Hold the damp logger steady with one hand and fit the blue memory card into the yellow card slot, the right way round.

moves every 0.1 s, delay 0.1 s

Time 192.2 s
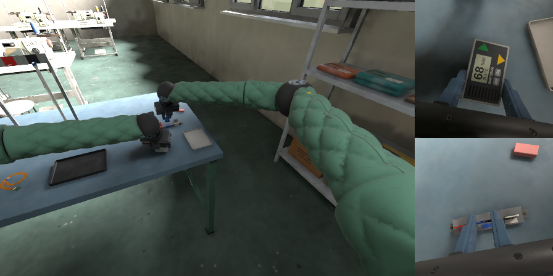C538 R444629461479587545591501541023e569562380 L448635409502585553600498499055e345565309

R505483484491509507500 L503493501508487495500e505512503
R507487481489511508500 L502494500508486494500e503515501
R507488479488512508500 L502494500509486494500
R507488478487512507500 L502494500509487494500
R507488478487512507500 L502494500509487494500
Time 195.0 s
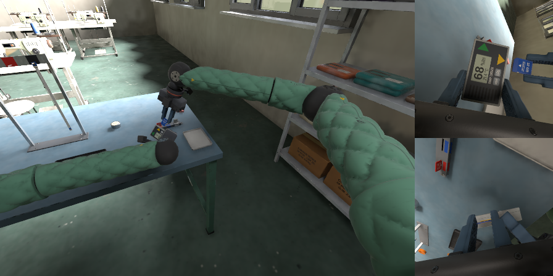C538 R452610423464593496582530452023e589565377 L451624412475541588553430547055e352597307

R499498499
hold
hold
hold
R499500498500500499500
R498502497500500498500
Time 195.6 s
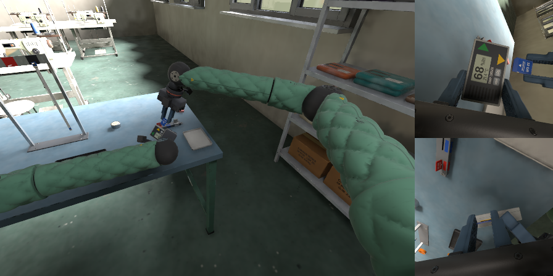C538 R452610423464593496582530452023e589565377 L450624412475541588553430547055e352597307

R497502496
R497502496
R498502497
R498502497
hold
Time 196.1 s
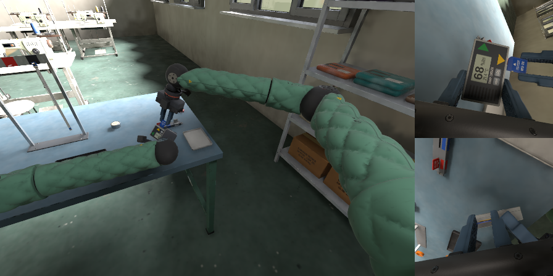C538 R451612422465594496583529452023e588565378 L450624412475541588553430547055e352597307

R499500498
R499500498
R498501497
R498502496
R498502496
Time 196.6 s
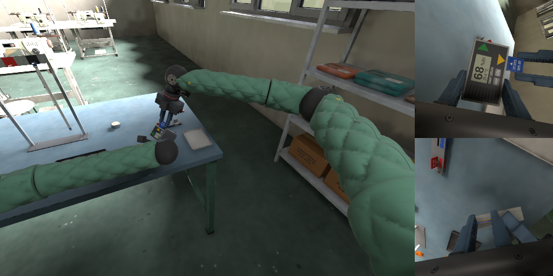C538 R450613422465594496583529452023e587566378 L450624412475541588553430548055e352597307

R498502496
R497502497
R497503496
R497503496
R497503496
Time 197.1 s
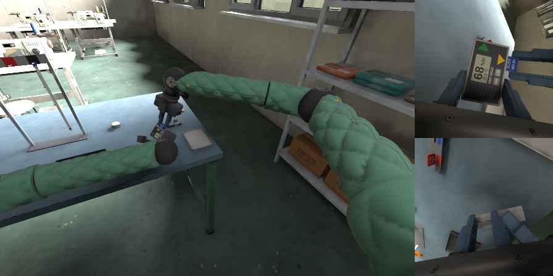C538 R449615420465594496583529452023e586567378 L450624412475541588553430548055e352597307

R497502496
hold
L501497499501501501500
hold
R499501498
R499501498500500500510
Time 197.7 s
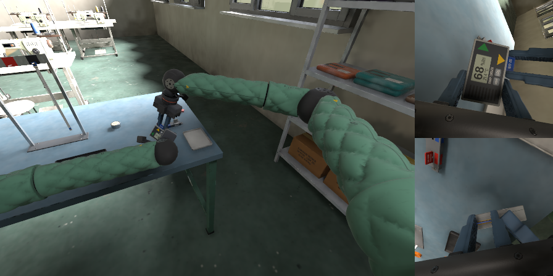C538 R448616420465594496583529452023e586567378 L450624411475541588553430547055e352597306

R499500498500500500506
hold
hold
hold
R501498499
R503496501
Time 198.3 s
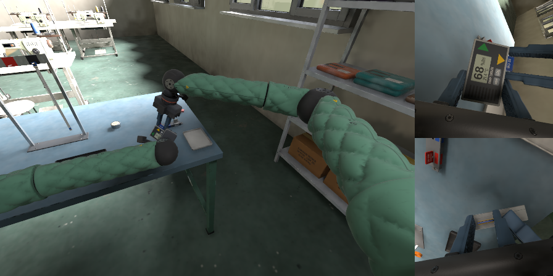C538 R448616419465594497583529452030e586567378 L450624411476541588553430547055e352597307

R504495502
R504494502
hold
hold
R500498499500500500483
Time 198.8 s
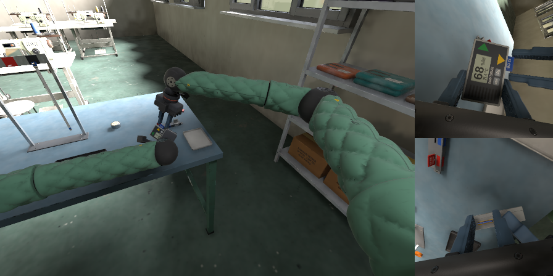C538 R449615421465594496583529452029e587567378 L450624412476540588553430547055e352597307

hold
hold
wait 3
R500499498
R499501498
R497502497
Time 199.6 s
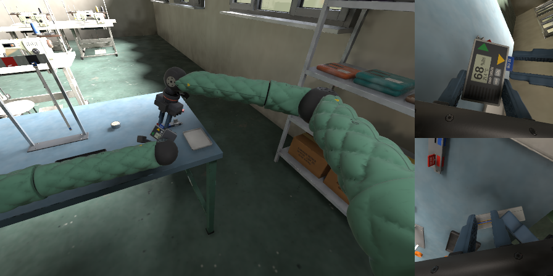C538 R449615421465594496583529452023e587567378 L450624411476540588553430547055e352597307

R496503496
R496503495e491501502
R497503496e493504501
R497502496e493504501
Re492507501
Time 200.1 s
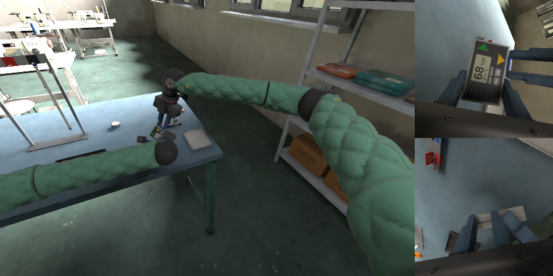C538 R448616420465594496583529452023e586566378 L450624411475541588553430548055e352597306

hold
hold
R499500498
R500499499
R501497500
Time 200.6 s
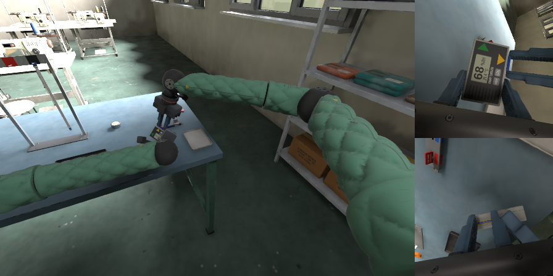C538 R448616420465594496583529452023e586567378 L450625411475541588553430548055e352597306

R502497500
R501497500
hold
R500498499
hold
R500498499500500500510
R500498499500500500506
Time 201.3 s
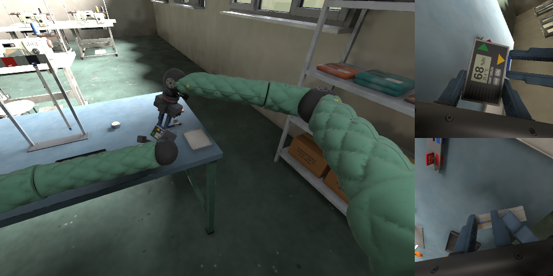C538 R449616420465594496583529452023e587567378 L450624412476540588553430547055e352597307

hold
hold
R501498499
R502496501
R505492503
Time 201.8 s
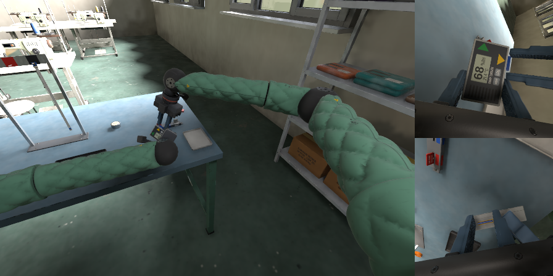C538 R449615420465594496583529452029e587567378 L450624411476540588553430547055e352597307

R509485506 L500499499498501501500
R513478509 L499500498496503503500
R515471512 L498501497494505506500
R516466513 L498503496491507508500e495484502
R516465512 L498504496489509509500
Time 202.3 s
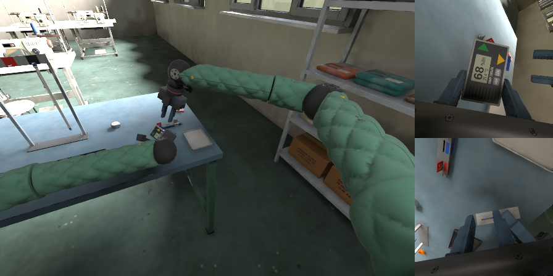C538 R454607425465594496583529452029e590563377 L450625411477544587558435548055e351595306

R515465512 L498504496489510510500
R511474508 L498504496489510510500
R507482505 L498504496489511509500
R503491502 L497503496489512509500e496481502
L497504495489512509500e496481502
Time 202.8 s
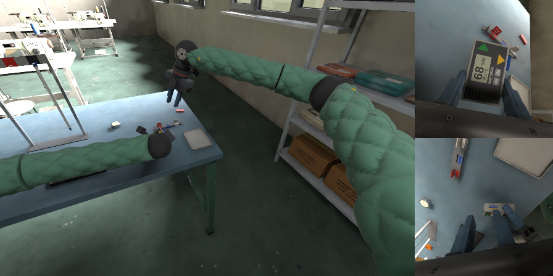C538 R460593430465594496583529452029e593557377 L449628410484558580577456547055e347585307

L497503495490512508500e498483502
L497503495490512508500
L498504495490512508500
L498504495490513508500
L498504495490514507500
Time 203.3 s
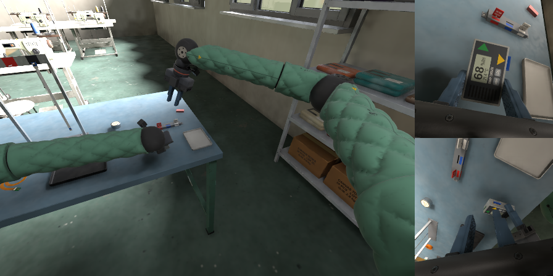C538 R461592431465594496583529452029e593556377 L448631407490570571591477535055e344575307

L497503496491513506500e499484502
L498503495491514506500
L498503495491515506500
L497504495492514506500
L497503496492514506500
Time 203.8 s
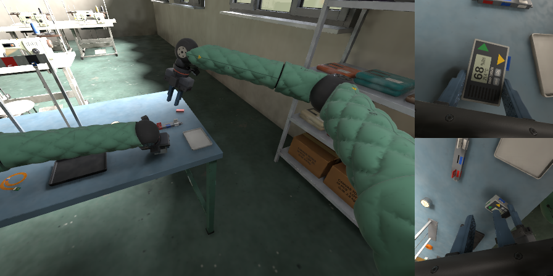C538 R460592430465594496583529452029e593556377 L447634405499581559599493512055e343567306

L499507496494511504500
L499509497496508502500
L499511497498505502500
L500509498
L501507499500500500500e504504504
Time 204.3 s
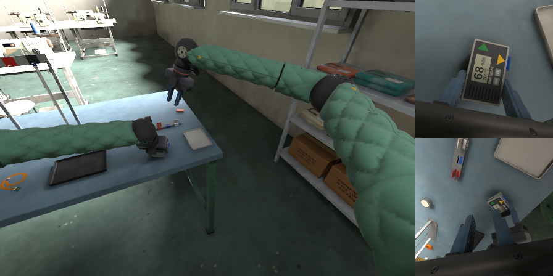C538 R460592430465594496583529452029e593556377 L445639404503586551600500494055e342564306

L500503499
L500500499
hold
hold
L500499499500500500514
hold
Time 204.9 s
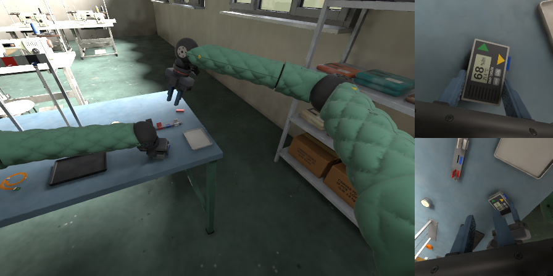C538 R461592431465594496583529452029e593556377 L446641404503586551600500494055e343565307

hold
hold
L500495498
L500489496
L500479493
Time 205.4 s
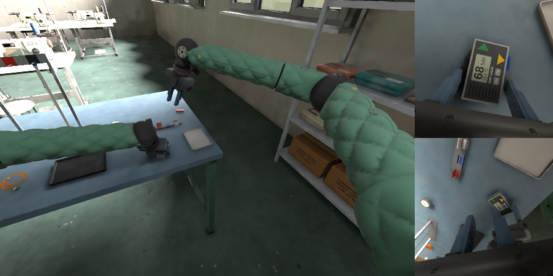C538 R461592430465594496583529452029e593556377 L446640404503586551600500494069e343564306

L500469489
L499462487e494483495
Re492503502 L499460486e495480496
L500464488
L500476491
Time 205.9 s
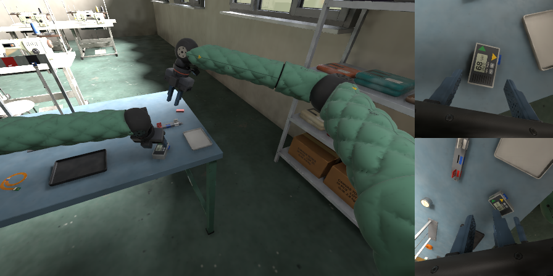C538 R461592431465594496583529452029e593556377 L445623398503586551600500494069e339556303

L500485495
hold
hold
hold
hold
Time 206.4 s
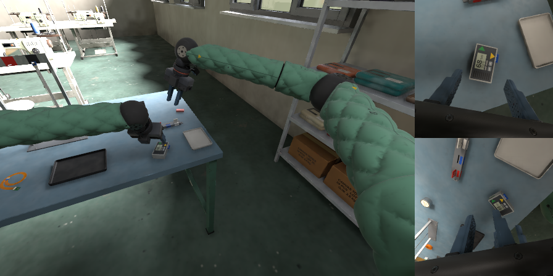C538 R460592431465594496583529452029e593556377 L445618397503586551600500494069e338553302

hold
hold
hold
hold
hold
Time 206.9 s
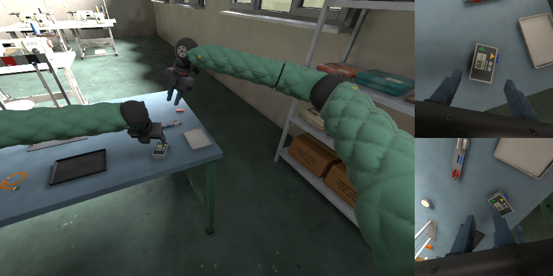C538 R460592431465594496583529452029e593556377 L445618397503586551600500494069e338553302

done
